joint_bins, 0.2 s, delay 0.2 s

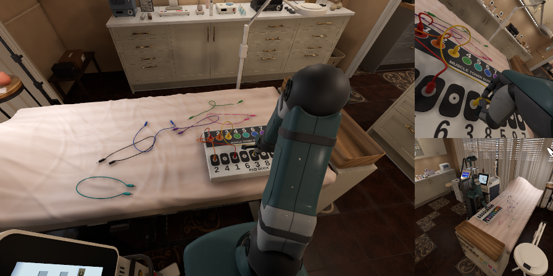R joints 26 30 130 -17 0, 490 -191 81, 0 0 -100, 90 -43 0, 0, tips 18 36 105, 19 55 108, 6 44 73. Torso joints 620. Base. Head -12 49. Camera 16 156 798, 64 -14 -75, -21 -98 0

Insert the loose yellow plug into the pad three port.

128 131 128 126 128 2 128 129 127 128 128 128 128 128 128 128 128 128 128 128 128
